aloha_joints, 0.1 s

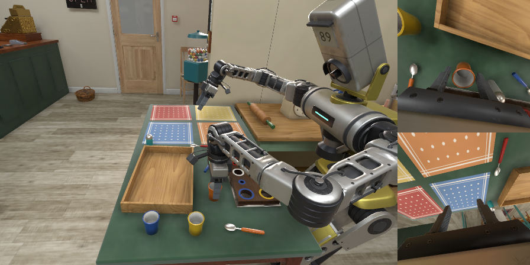R joints 85 78 -71 105 -99 78 -155, 485 -397 160, 47 2 -88, -3 100 0, 60. L joints 82 25 -84 90 83 -93 64, 468 80 43, 0 0 -100, 0 -100 0, 59. Torso joints 283. Base. Camera 589 629 543, -9 -88 -46, -100 8 4
[1.428, 0.442, -1.457, 1.574, 1.444, -1.619, 1.122, 0.54, 1.484, 1.369, -1.248, 1.837, -1.728, 1.359, -2.706, 0.55, 0.283, 0.000, 0.000, 0.000]

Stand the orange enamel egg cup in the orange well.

[1.428, 0.442, -1.457, 1.574, 1.444, -1.619, 1.122, 0.50, 1.484, 1.369, -1.248, 1.837, -1.728, 1.359, -2.706, 0.55, 0.283, 0.000, 0.000, 0.000]
